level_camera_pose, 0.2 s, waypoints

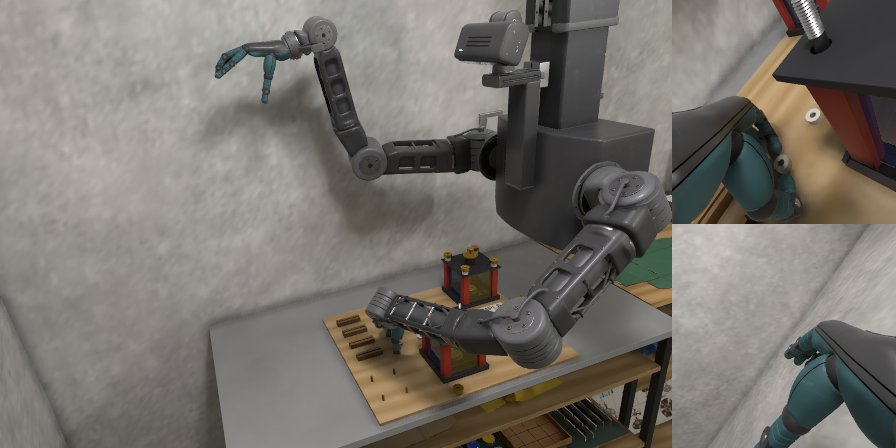R -232 121 1151, -58 81 -13, -78 -59 -19, 96, tips 15 -12 123, 21 106 124, 4 106 125, -13 107 122. L 87 826 1053, 0 100 0, -21 0 -98, 16, tips 17 -25 106, 18 -69 107, 6 -43 75, -10 -40 66. Base. Camera 830, -4 39 92, 99 10 0
R442530538442581487422441481096t500500500i500500500m500500500r500500500 L522706513500600500479500402016t500500500i500500500m500500500r500500500 B500500500

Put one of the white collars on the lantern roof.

L522707513500600500479500402014t500496501i500503502m500499500
